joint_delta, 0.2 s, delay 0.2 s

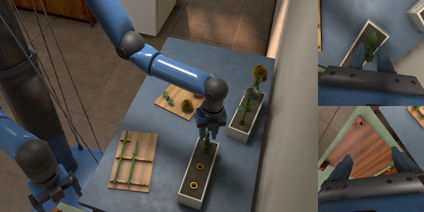R joints 0 0 112 0 -108 11, 441 -216 210, 7 0 -100, 20 98 1, 94. L joints 8 27 64 1 -91 -52, 594 286 148, 1 -1 -100, 70 72 0, 32. Torso joints 845. Base. Camera 905 -324 1048, -44 50 -75, 75 66 0

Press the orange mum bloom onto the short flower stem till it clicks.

R500499501500500500500 L590405649536474441500 B500500500
